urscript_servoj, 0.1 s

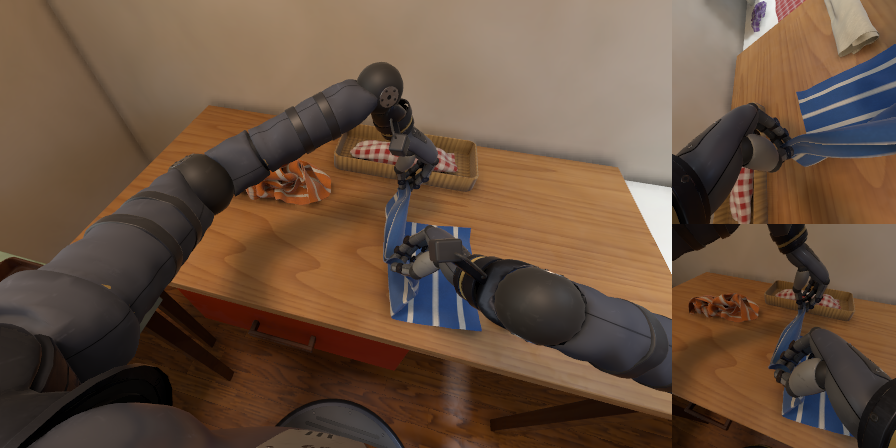R joints 51 44 -68 144 28 -76 100, 387 -18 984, 0 56 -83, 100 2 2, 1, tips 17 42 122, 20 59 125, 4 58 125, -13 54 122, -27 55 109. L joints 69 16 -60 78 71 -78 -17, 589 -10 976, 0 13 -99, -34 93 12, 0, tips 15 -41 123, 20 -56 125, 4 -56 125, -12 -51 122, -28 -53 110. Torso joints 703. Base. Head 15 52. Camera 123 19 1407, 60 16 -79, 26 -97 0
servoj([0.8888, 0.7651, -1.1940, 2.5087, 0.4965, -1.3315, 1.7493]) # right
rq_move(253) # right
set_thumb([0.017, 0.042, 0.122]) # right
set_index([0.020, 0.059, 0.125]) # right
set_middle([0.004, 0.058, 0.125]) # right
set_ring([-0.013, 0.054, 0.122]) # right
set_little([-0.027, 0.055, 0.109]) # right
servoj([1.2065, 0.2736, -1.0549, 1.3680, 1.2366, -1.3578, -0.2988]) # left
rq_move(255) # left
set_thumb([0.015, -0.041, 0.123]) # left
set_index([0.020, -0.056, 0.125]) # left
set_middle([0.004, -0.056, 0.125]) # left
set_ring([-0.012, -0.051, 0.122]) # left
set_little([-0.028, -0.053, 0.110]) # left
set_torso([0.703])
set_base([0.000, 0.000, 0.0000])
set_head([0.2605, 0.9070])

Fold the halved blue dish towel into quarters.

servoj([0.8042, 0.8785, -1.1780, 2.5048, 0.4603, -1.1518, 1.7379]) # right
rq_move(255) # right
set_thumb([0.018, 0.062, 0.112]) # right
set_index([0.020, 0.043, 0.119]) # right
set_middle([0.004, 0.051, 0.122]) # right
set_ring([-0.013, 0.053, 0.121]) # right
servoj([1.2097, 0.2273, -1.0788, 1.3350, 1.1965, -1.3480, -0.2666]) # left
set_thumb([0.019, -0.066, 0.111]) # left
set_index([0.020, -0.042, 0.119]) # left
set_middle([0.005, -0.049, 0.122]) # left
set_base([0.000, 0.000, -0.0001])
